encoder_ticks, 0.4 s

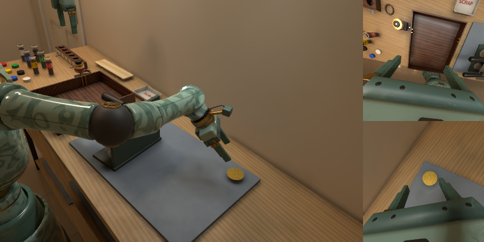R joints 103 60 -107 79 -144 74 57, 624 -534 114, 43 -44 -79, -72 -69 0, 76. L joints 143 44 -111 98 161 -119 91, 466 235 337, 0 1 -100, 0 -100 -1, 110. Torso joints 284. Base. Camera 45 -960 694, 55 61 -56, 76 -65 4
3220,2733,828,2941,408,2894,2693,76,3671,2545,783,3168,3881,698,3079,110,284,0,0,2048

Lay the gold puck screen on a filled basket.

3141,2701,828,2809,448,2744,2708,76,3668,2545,783,3168,3879,700,3079,110,285,0,0,2048
